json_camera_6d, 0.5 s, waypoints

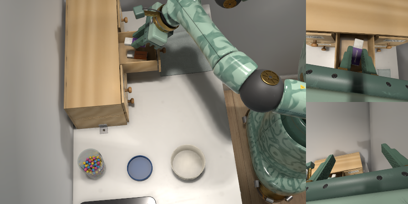R 33 -444 959, -97 10 24, -1 -94 35, 110. L -46 -177 1106, -59 27 76, 10 -91 41, 21. Camera 1119, -4 -40 -91
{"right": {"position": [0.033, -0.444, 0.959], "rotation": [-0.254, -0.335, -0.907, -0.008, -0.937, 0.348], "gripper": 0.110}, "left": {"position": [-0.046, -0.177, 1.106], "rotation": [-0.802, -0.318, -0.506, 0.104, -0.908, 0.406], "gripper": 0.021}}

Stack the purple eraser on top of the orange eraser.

{"right": {"position": [0.033, -0.444, 0.959], "rotation": [-0.254, -0.335, -0.907, -0.009, -0.937, 0.348], "gripper": 0.110}, "left": {"position": [-0.045, -0.155, 1.156], "rotation": [-0.802, -0.317, -0.506, 0.104, -0.908, 0.405], "gripper": 0.015}}
